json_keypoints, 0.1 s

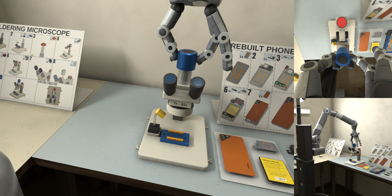R 529 -255 276, 2 -2 -100, -12 -99 2, 40, tips 0 -33 175, 30 95 176, 0 30 177, -30 94 176. Base. Camera 33 -235 407, 87 13 -47, 18 -98 5
{"arm": {"points": [527.1, -252.4, 396.1, 532.6, -224.7, 275.6, 525.6, -284.5, 276.6], "thumb": [0.0, -33.0, 175.1], "index": [30.3, 95.4, 176.3], "middle": [0.0, 30.5, 177.3], "ring": [-30.3, 94.4, 176.4]}, "base": [0.0, 0.0, 0.000]}

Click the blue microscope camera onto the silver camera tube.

{"arm": {"points": [527.5, -252.3, 387.0, 531.8, -232.1, 266.6, 526.5, -277.0, 267.4], "thumb": [0.0, -3.7, 164.2], "index": [30.3, 95.3, 176.4], "middle": [0.0, -13.4, 156.8], "ring": [-30.3, 95.1, 175.7]}, "base": [-0.1, 0.0, 0.000]}
